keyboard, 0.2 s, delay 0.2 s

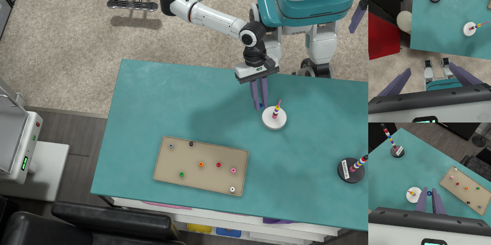R 175 1214 564, 15 86 -48, -95 -1 -31, 16. L 529 1085 771, 0 100 0, -99 0 -14, 128. Base. Camera 2194, -6 92 39, 100 6 0

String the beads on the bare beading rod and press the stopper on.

R> d20 r1 w13 q1 x16
